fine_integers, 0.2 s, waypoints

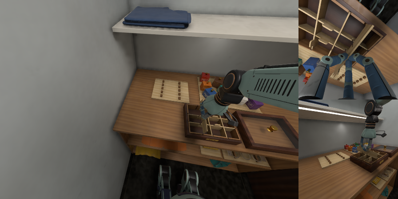R 370 -19 114, 16 -1 -99, -2 100 -1, 0, tips 0 -9 146, 4 5 145, -6 5 145. Base. Camera 64 222 565, 62 10 -78, 16 -99 0
37035,-1941,11416,-238,29855,-125,0,0,-892,14625,448,518,14537,-579,497,14463,0,0,0

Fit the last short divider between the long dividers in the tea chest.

37143,-2043,10915,-522,29908,-383,2208,0,1365,13164,-2034,-1111,12341,1756,-1014,12493,-9,-17,0
